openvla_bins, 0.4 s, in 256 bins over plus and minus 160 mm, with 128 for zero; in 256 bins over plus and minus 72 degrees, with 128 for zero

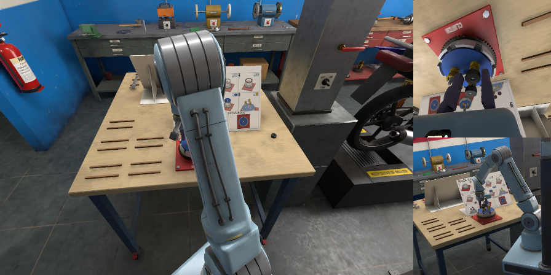R -86 -2 755, 0 74 67, -100 -1 1, 35. Head -40 42. Camera 610, 0 -74 -67

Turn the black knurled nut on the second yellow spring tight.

133 133 122 128 65 71 123 128 128
